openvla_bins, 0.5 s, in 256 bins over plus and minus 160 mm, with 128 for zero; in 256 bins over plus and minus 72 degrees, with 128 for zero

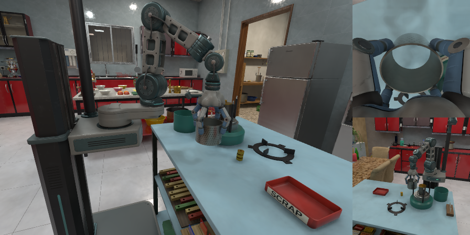R 140 39 712, -3 95 30, 64 -21 74, 106, tips 0 -61 157, 62 0 157, 0 63 157, -63 0 157. Base. Camera 374, 2 -96 -29

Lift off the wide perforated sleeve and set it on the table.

126 164 135 128 128 128 144 128 128 128 128 128 128 128 128 128 128 128 128 128 128 128
